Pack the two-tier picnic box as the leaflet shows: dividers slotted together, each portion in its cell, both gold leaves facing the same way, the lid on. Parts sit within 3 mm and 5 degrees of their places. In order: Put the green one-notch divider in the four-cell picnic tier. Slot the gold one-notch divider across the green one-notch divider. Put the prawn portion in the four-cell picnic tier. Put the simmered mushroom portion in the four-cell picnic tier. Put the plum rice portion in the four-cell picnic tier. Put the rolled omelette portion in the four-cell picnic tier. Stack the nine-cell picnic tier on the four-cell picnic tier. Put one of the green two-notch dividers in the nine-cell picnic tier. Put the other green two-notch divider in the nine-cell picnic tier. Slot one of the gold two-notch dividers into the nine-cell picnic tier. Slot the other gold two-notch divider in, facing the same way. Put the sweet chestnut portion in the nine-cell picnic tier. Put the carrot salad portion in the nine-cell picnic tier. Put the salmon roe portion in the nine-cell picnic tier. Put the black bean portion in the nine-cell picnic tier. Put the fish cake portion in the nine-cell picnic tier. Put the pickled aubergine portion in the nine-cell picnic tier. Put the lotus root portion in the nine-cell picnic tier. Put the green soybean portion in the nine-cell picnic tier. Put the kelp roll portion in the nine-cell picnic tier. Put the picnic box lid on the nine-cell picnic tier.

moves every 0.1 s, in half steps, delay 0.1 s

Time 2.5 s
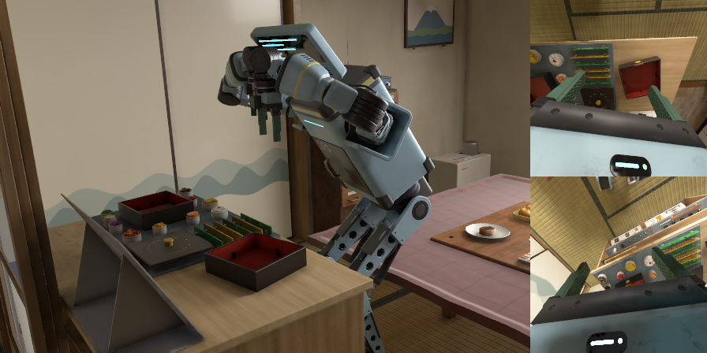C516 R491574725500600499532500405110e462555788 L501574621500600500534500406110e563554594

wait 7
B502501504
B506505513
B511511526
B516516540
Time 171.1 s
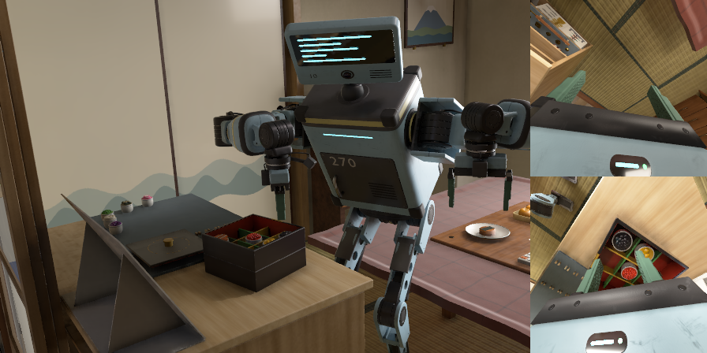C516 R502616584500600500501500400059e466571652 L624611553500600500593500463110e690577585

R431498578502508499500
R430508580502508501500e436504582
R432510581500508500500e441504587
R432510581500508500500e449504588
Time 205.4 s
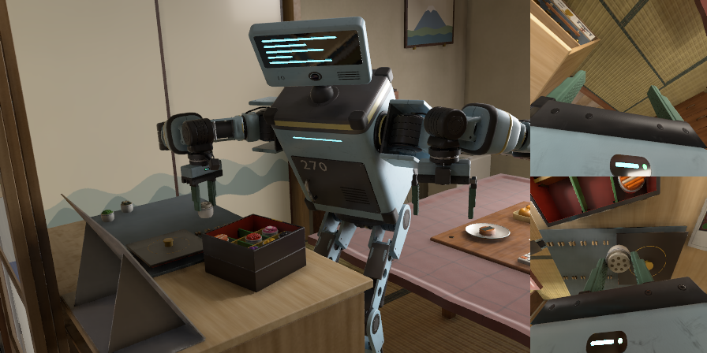C516 R457617600500600500430500428043e423577669 L600611543500600500593500464110e666577575

R584498438
R575498446498498499500
R554498461498498499500
R534500476
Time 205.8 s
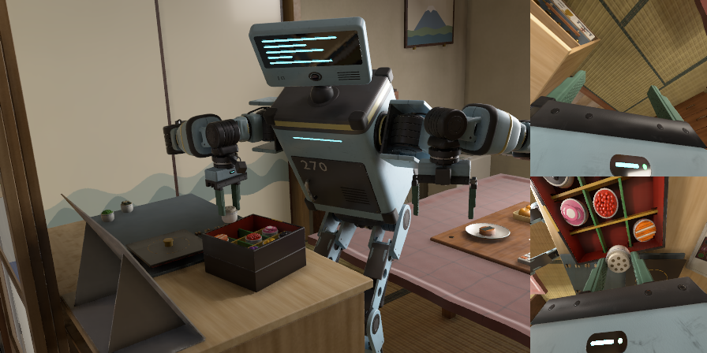C516 R473617589500600500431500427043e431576653 L600611543500600500593500464110e666577575

R513500489
R505500497
hold
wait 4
R500512500
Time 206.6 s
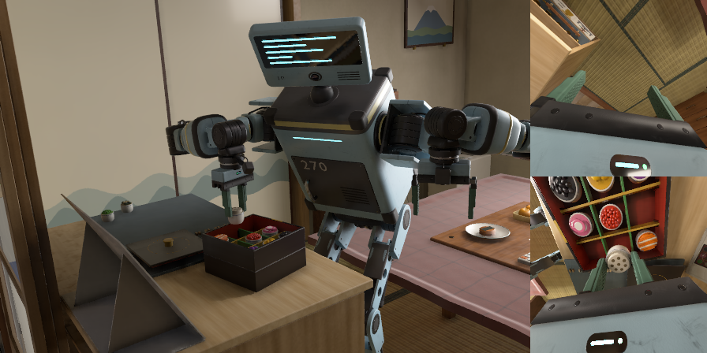C516 R475617587500600500431500427043e433576651 L600611543500600500593500464110e666577575

R500524500
R500540500
R500550500
R500550500e497518503
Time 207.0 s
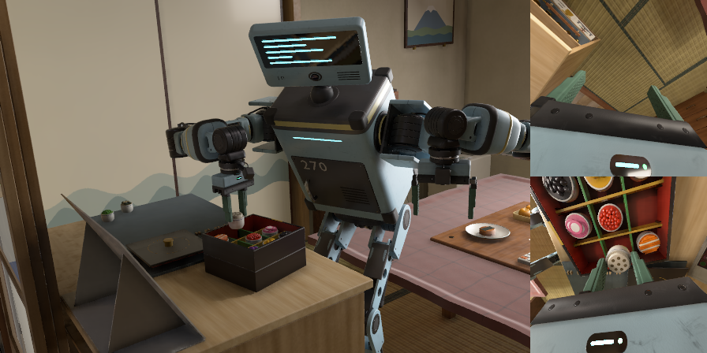C516 R475624587500600500431500427043e432581652 L600611543500600500593500464110e666577575

R500540500
R500526500
R500516500
hold
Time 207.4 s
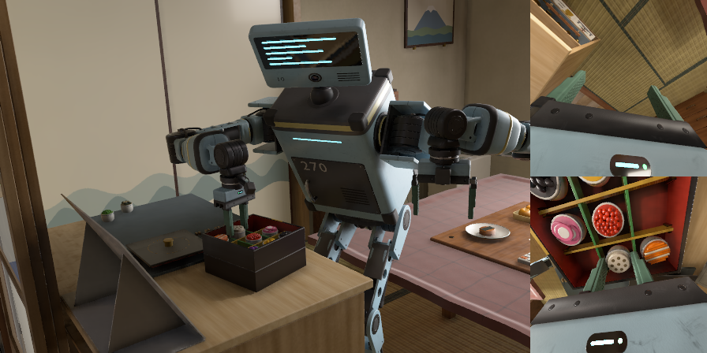C516 R475631587500600500431500427043e432583652 L600611543500600500593500464110e666577574

R500502500
hold
hold
R500500500500500500514
R500500500500500500506
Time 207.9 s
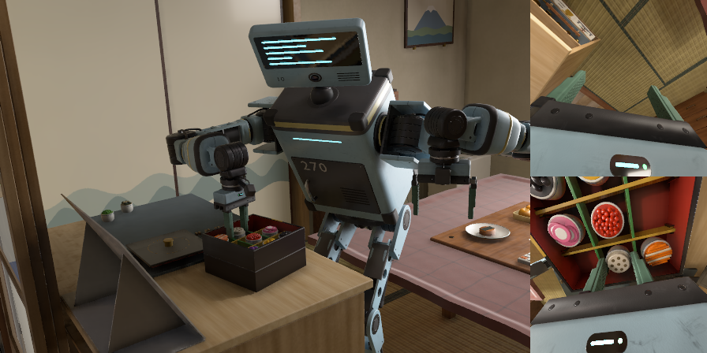C516 R475632587500600500431500427043e432583652 L600611543500600500593500464110e666577574

hold
hold
hold
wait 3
R500488500
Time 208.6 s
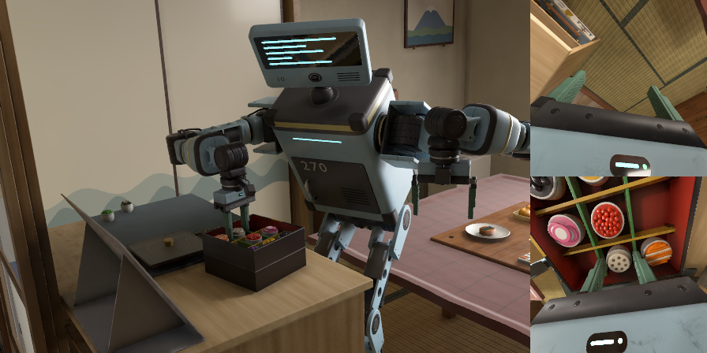C516 R475632587500600500431500427049e432583652 L600611543500600500593500464110e666577574

R500472500
R500444500
R495428505500498500510
R471432523500496500500
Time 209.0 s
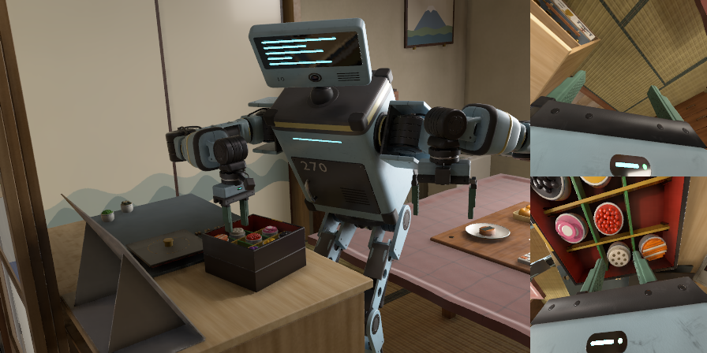C516 R474623587500600500431500427050e432578652 L600611543500600500593500464110e666577574

R447450543500494500500
R430478559500492500500
R422502566502490501500
R419512567502490499500
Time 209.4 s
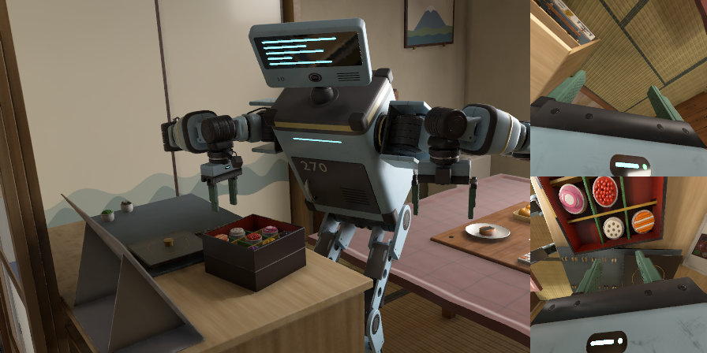C516 R462615597500600499435499424059e424576666 L600611543500600500593500464110e666577575

R419512567501490498500
R419510569500490500500
R419510567500490500500e477500591
R419512567502490501500
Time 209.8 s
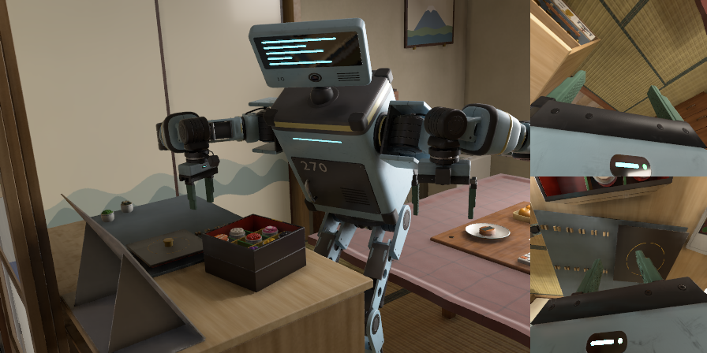C516 R445617612500600499441500419059e417578686 L600611543500600500593500464110e666578574

R419510567502490501500
R419510567500490500500
R419512567500490500500
R419512567500492500500
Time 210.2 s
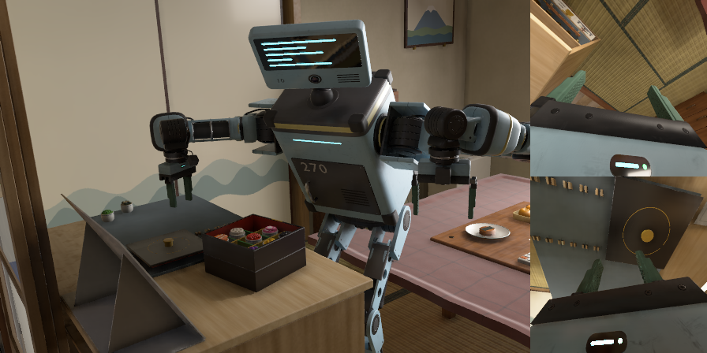C516 R427620627500600499448500415059e416579705 L600611543500600500593500464110e666578574

R419510567502492501500e507496572
R419510567502490501500
R419512567500490500500
R419514567500490500500
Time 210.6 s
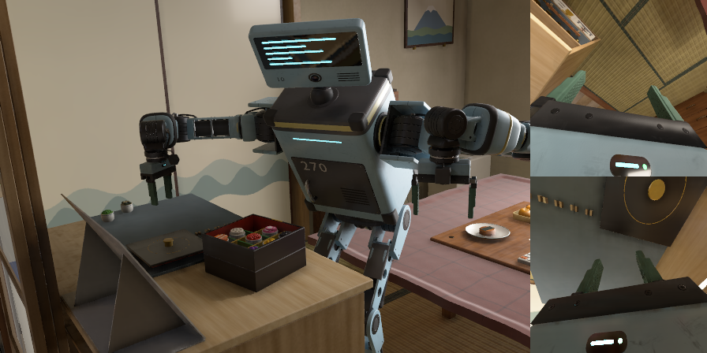C516 R409622641500600500454500411059e418579719 L600611543500600500593500464110e666577574

R419510567499490502500
R419510567500490500500
R417510566500490500500
R419510567500490500500
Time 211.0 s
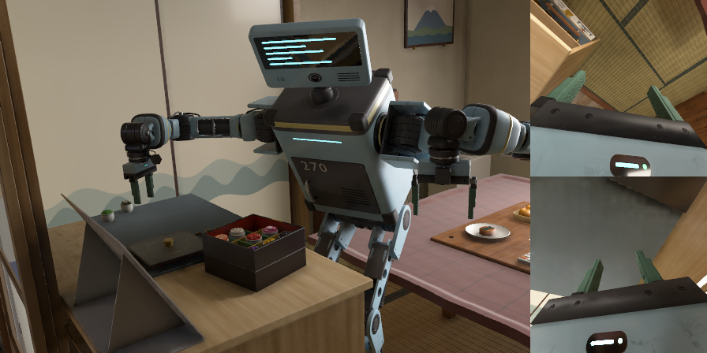C516 R391625656501600500461500408059e420580729 L600611543500600500593500464110e666577574

R419512567500490500500
R419512567499490502500
R419510567501490502500
R417510566502490501500e499492498
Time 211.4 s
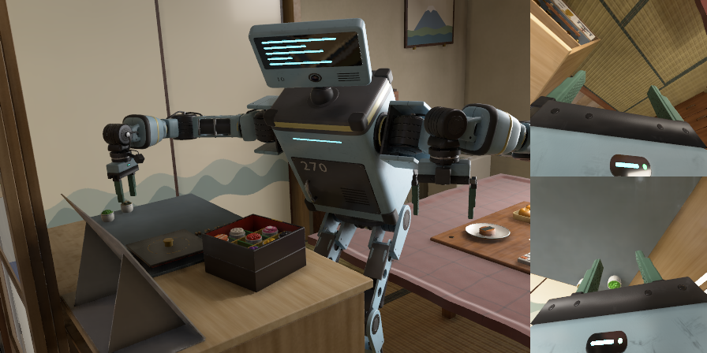C516 R374627671500600499468500405059e421580732 L600611543500600500593500464110e666577574

R420510563500490500500e497494489
R425510560499492502500
R435510555499492502500
R453506537
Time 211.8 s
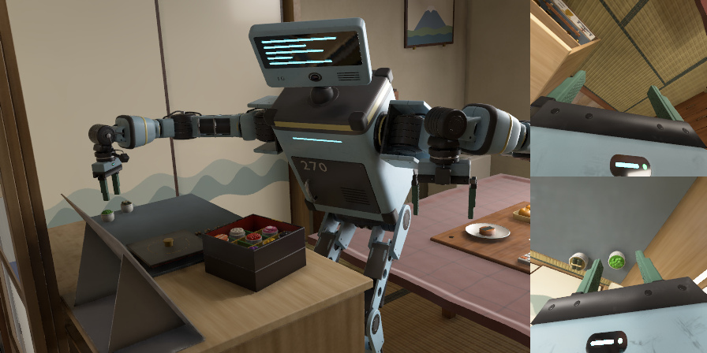C516 R357629685501600500475500403059e420579728 L600611543500600500593500464110e666577575

R469504521502496501500
R486502506
hold
R500500500
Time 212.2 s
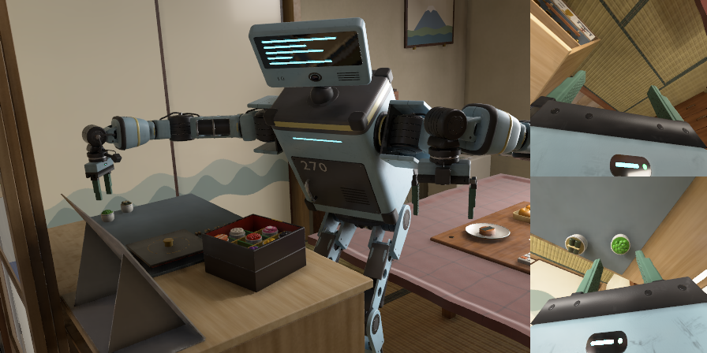C516 R351630689501600500477500403059e419580725 L600611543500600500593500464110e666577575

hold
R500500500
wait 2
R501510498
R499522498
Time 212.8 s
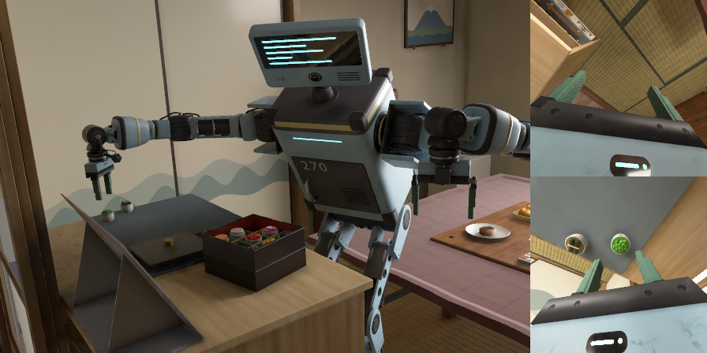C516 R351630689500600500477500403059e419580726 L600611543500600500593500464110e666577575

R499540496
R498552493
R499552496
R501544498
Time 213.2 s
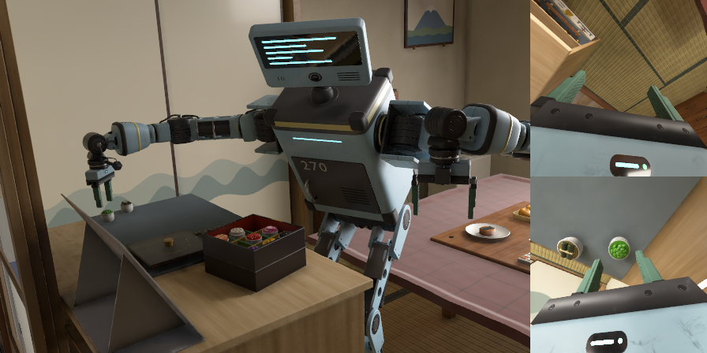C516 R351638688500600500477500403059e419582725 L600611543500600500593500464110e666577575

R500532500
R500520500
hold
R500502500
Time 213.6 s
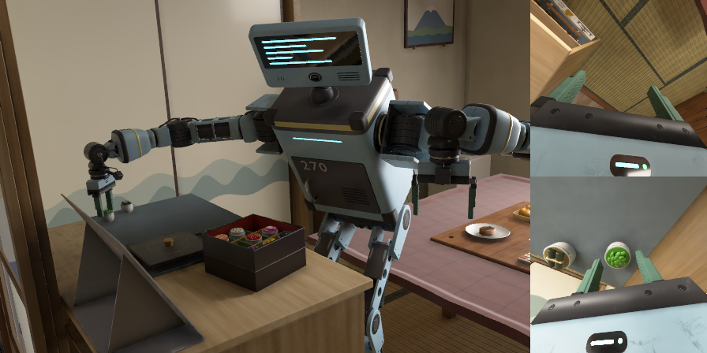C516 R351645688500600500477500403059e419584724 L600611543500600500593500464110e666577575

R500500500499500502481
hold
hold
hold
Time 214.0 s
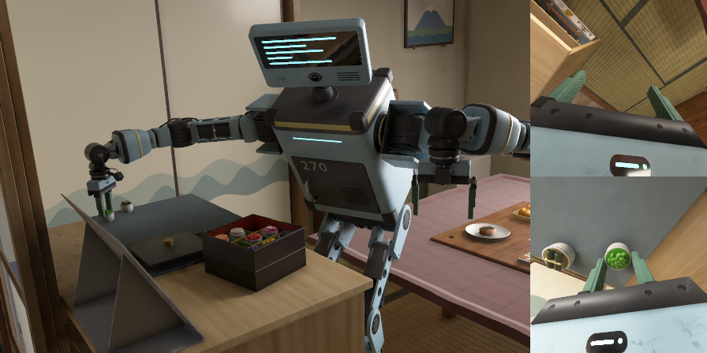C516 R351646688500600500477500403043e419584725 L600611543500600500593500464110e666577575

hold
R500500500500500500496
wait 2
R500486500
R501470498
R507448496
R518432488501498498500
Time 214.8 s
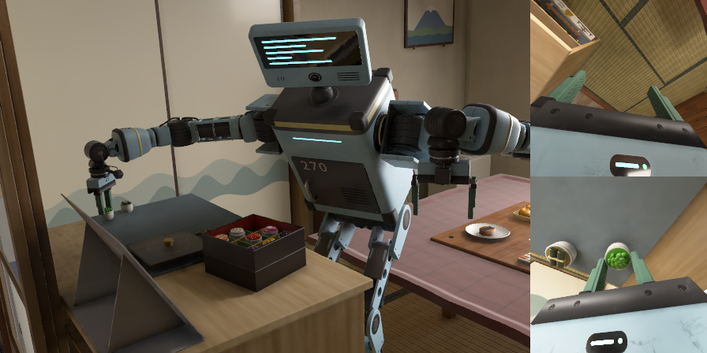C516 R351643688499600500477500403043e419583725 L600611543500600500593500464110e666577575

R541440472501486498500
R564460455500472500500
R579476447500464500500
R586486443499464498500
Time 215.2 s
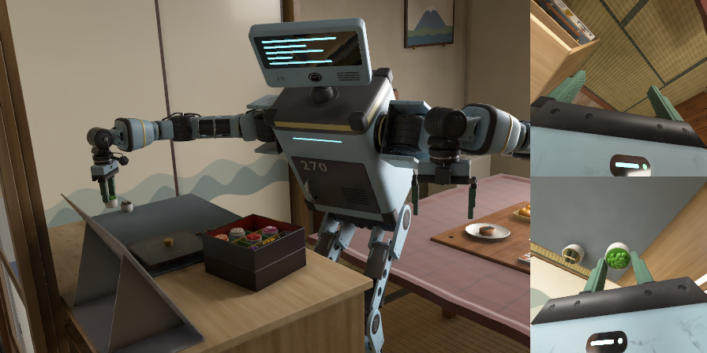C516 R362630681499600500491500400043e421580731 L600611543500600500593500464110e666577575

R591490440499464498500
R591490440501466498500
R589490440501466498500
R589490440499464498500e494496490
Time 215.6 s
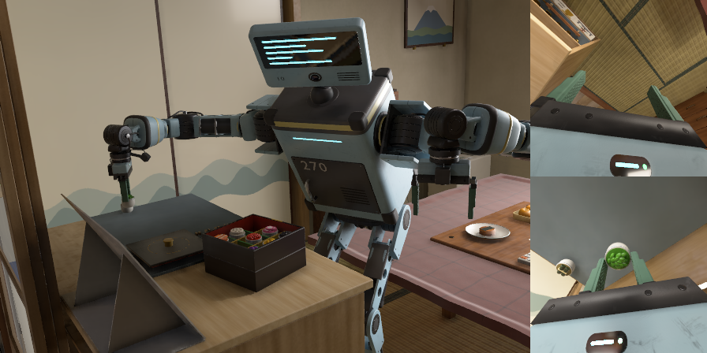C516 R381627668499600500517501401043e422580733 L600611543500600500593500464110e666577575

R589490440499464498500e494492486
R589488440501464498500
R589490440501466498500
R589492440501466498500
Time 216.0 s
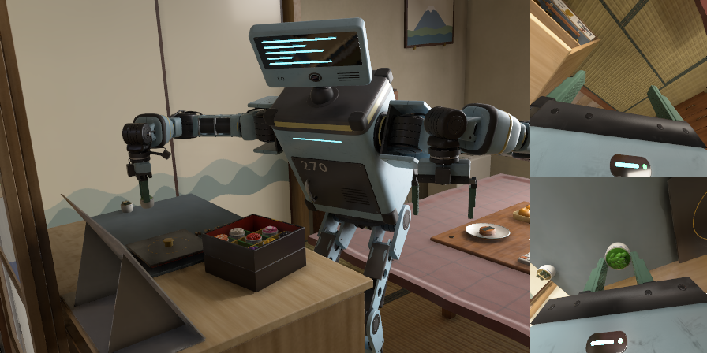C516 R400625655500600500543500410043e420579728 L600611543500600500593500464110e666577574

R587490441498466499500
R589488440498464499500
R589488442501466498500
R587488441501466498500e488496432
